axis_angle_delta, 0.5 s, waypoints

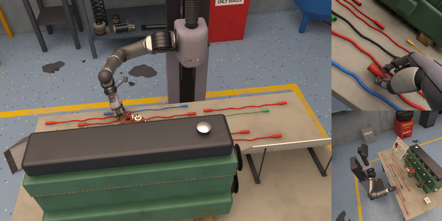R 344 -385 20, 0 30 -95, 100 0 0, 0, tips 18 35 104, 19 58 107, 5 29 64, -11 63 102. Base. Camera 1390 -229 1102, -69 4 -72, 9 99 -4

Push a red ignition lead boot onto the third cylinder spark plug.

position: 0.0 -0.1 1.3; rotation: 1.00 -0.01 0.00 25.5; gripper: 0.0; thumb: 0.1 0.9 -0.4; index: -0.1 -0.9 -0.2; middle: 0.0 0.0 0.0; ring: 0.0 0.0 0.0
base: 0.0 0.0 0.0
